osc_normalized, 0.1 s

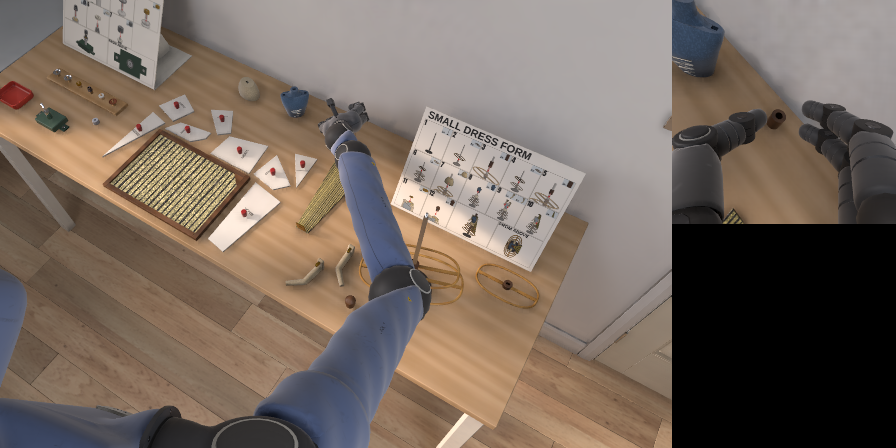R 1175 -226 839, 82 3 -57, 26 -91 33, 39, tips 0 -31 177, 15 30 178, -15 29 178. Base. Camera 28 -328 2087, 52 6 -85, 11 -99 0

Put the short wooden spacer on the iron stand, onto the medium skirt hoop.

[0.028, 0.008, -0.042, 0.001, 0.000, 0.007, 0.49, 0.000, 0.000, 0.000, 0.000, 0.000, 0.000, 0.000, 0.000, 0.000, 0.000, 0.000, 0.000]
